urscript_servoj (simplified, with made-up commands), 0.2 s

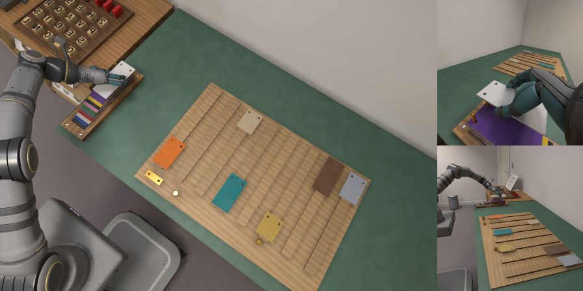R joints -35 49 17 67 109 -82 -17, 570 258 957, 64 0 -76, 13 -99 11, 49, tips 13 8 105, 18 66 105, 4 73 106. Torso joints 511. Base. Camera 331 -273 1702, 30 17 -94, 58 -81 4
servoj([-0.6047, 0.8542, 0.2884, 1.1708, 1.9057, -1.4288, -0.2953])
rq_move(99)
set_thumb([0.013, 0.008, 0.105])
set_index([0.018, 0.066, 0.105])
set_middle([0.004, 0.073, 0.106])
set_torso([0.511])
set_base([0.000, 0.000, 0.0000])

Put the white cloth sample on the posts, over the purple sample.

servoj([-0.6532, 0.9432, 0.2988, 1.0222, 1.9080, -1.4755, -0.3395])
rq_move(146)
set_thumb([0.012, 0.015, 0.105])
set_middle([0.003, 0.067, 0.105])
set_base([0.000, 0.000, -0.0001])
